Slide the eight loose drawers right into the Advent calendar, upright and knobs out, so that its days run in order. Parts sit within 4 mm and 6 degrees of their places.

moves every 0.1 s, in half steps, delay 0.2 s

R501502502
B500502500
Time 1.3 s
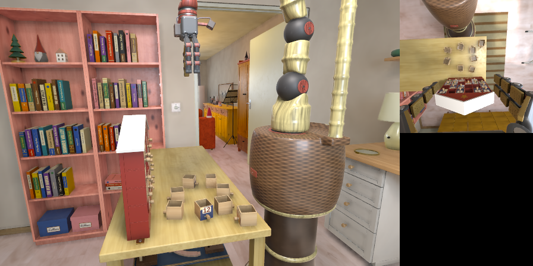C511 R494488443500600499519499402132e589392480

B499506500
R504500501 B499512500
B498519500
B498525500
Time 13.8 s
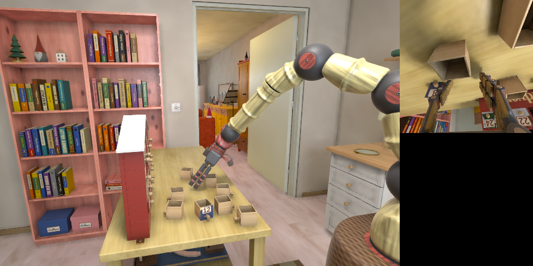C511 R497603488444582511482500402070e591483419

R516434560
R521444575498502500500
R518462578
R512478569
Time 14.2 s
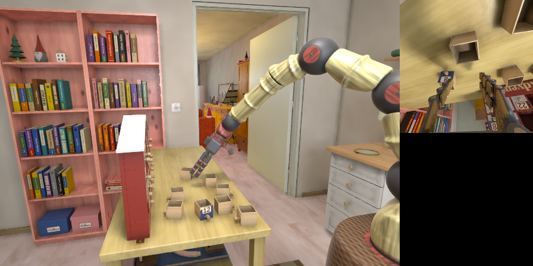C511 R498591495444582511482501402070e594479420

R504498544
R497510520
R497512505
hold
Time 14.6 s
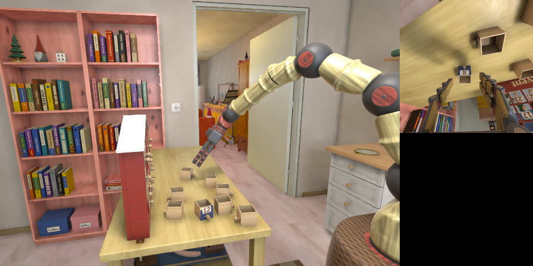C511 R501586510444582510481499402070e595482427

hold
hold
R498508500
R494518501
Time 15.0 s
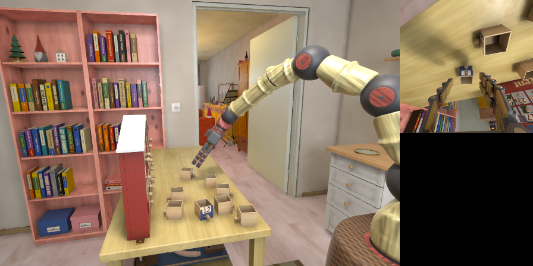C511 R500587510444582511481500402070e594483428

R487532503501500502500
R482542506
R481548503
R481550503502502500500
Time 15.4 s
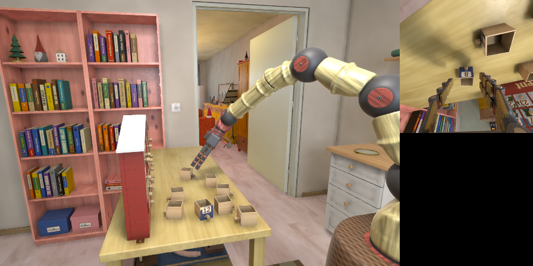C511 R498591511444582511481500402070e592485429

R483542502
R488534499
R492522500
R496514499
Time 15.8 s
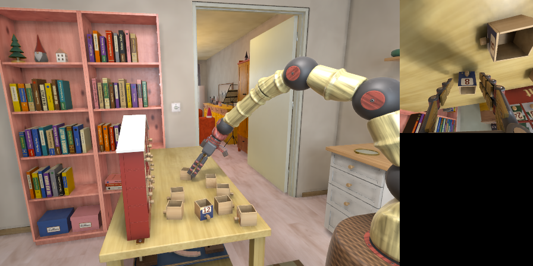C511 R494601512444582512480501402070e588491433

hold
hold
hold
hold
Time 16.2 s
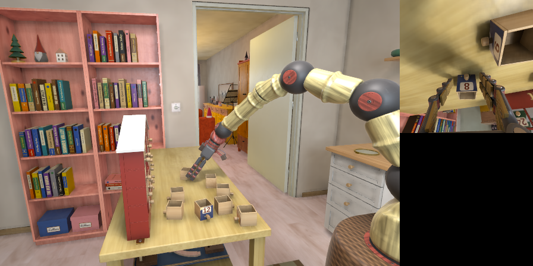C511 R492605512444582512480501402070e586494434

R502500500500500500472
hold
R502500499
hold
hold
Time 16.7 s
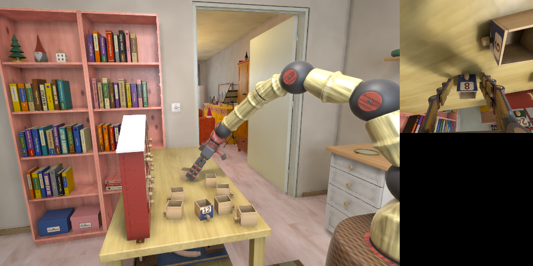C511 R492604513444582512480501402070e586494434

hold
hold
hold
hold
